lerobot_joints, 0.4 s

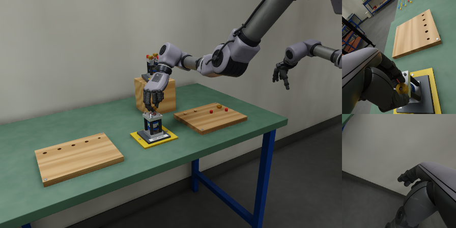R joints 20 0 75 163 55 -172, 612 -203 945, 4 -22 -98, 99 -12 7, 96, tips 15 -12 123, 26 105 124, 5 106 125, -16 106 122, -40 102 103. L joints 27 17 57 -17 -104 118, 457 521 972, 0 0 -100, 64 -77 0, 20, tips 15 -27 125, 22 -63 126, 5 -62 126, -11 -40 66, -27 -38 59. Torso joints 644. Base. Camera -516 721 1365, 88 -25 -40, -28 -96 -3
{"right_j1.pos": 20.0, "right_j2.pos": 0.0, "right_j3.pos": 74.9, "right_j4.pos": 162.8, "right_j5.pos": 55.5, "right_j6.pos": -172.3, "right_grip.pos": 100, "right_thumb_x.pos": 15.0, "right_thumb_y.pos": -12.1, "right_thumb_z.pos": 123.1, "right_index_x.pos": 25.9, "right_index_y.pos": 105.4, "right_index_z.pos": 124.4, "right_middle_x.pos": 5.0, "right_middle_y.pos": 106.3, "right_middle_z.pos": 125.3, "right_ring_x.pos": -16.1, "right_ring_y.pos": 106.2, "right_ring_z.pos": 121.7, "right_little_x.pos": -39.7, "right_little_y.pos": 102.0, "right_little_z.pos": 103.2, "left_j1.pos": 27.3, "left_j2.pos": 16.7, "left_j3.pos": 56.8, "left_j4.pos": -17.5, "left_j5.pos": -103.8, "left_j6.pos": 118.0, "left_grip.pos": 21, "left_thumb_x.pos": 14.9, "left_thumb_y.pos": -26.9, "left_thumb_z.pos": 124.7, "left_index_x.pos": 21.8, "left_index_y.pos": -62.9, "left_index_z.pos": 126.0, "left_middle_x.pos": 5.0, "left_middle_y.pos": -61.8, "left_middle_z.pos": 126.2, "left_ring_x.pos": -11.3, "left_ring_y.pos": -40.0, "left_ring_z.pos": 65.7, "left_little_x.pos": -27.1, "left_little_y.pos": -37.9, "left_little_z.pos": 59.1, "t1.pos": 644.2, "forward.pos": 0.0, "left.pos": 0.0, "turn_left.pos": 0.0}

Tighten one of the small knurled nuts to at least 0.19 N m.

{"right_j1.pos": 20.0, "right_j2.pos": 0.0, "right_j3.pos": 74.9, "right_j4.pos": 162.8, "right_j5.pos": 55.5, "right_j6.pos": -172.3, "right_grip.pos": 100, "right_thumb_x.pos": 15.0, "right_thumb_y.pos": -12.0, "right_thumb_z.pos": 123.1, "right_index_x.pos": 25.9, "right_index_y.pos": 105.4, "right_index_z.pos": 124.4, "right_middle_x.pos": 5.0, "right_middle_y.pos": 106.3, "right_middle_z.pos": 125.3, "right_ring_x.pos": -16.1, "right_ring_y.pos": 106.2, "right_ring_z.pos": 121.8, "right_little_x.pos": -39.7, "right_little_y.pos": 102.0, "right_little_z.pos": 103.2, "left_j1.pos": 16.6, "left_j2.pos": 17.6, "left_j3.pos": 72.0, "left_j4.pos": -20.1, "left_j5.pos": -93.3, "left_j6.pos": 95.4, "left_grip.pos": 3, "left_thumb_x.pos": 16.1, "left_thumb_y.pos": -44.2, "left_thumb_z.pos": 119.6, "left_index_x.pos": 20.8, "left_index_y.pos": -54.2, "left_index_z.pos": 122.9, "left_middle_x.pos": 5.0, "left_middle_y.pos": -55.9, "left_middle_z.pos": 122.1, "left_ring_x.pos": -11.3, "left_ring_y.pos": -40.0, "left_ring_z.pos": 61.6, "left_little_x.pos": -27.1, "left_little_y.pos": -37.9, "left_little_z.pos": 56.1, "t1.pos": 644.2, "forward.pos": 0.0, "left.pos": 0.0, "turn_left.pos": 0.0}
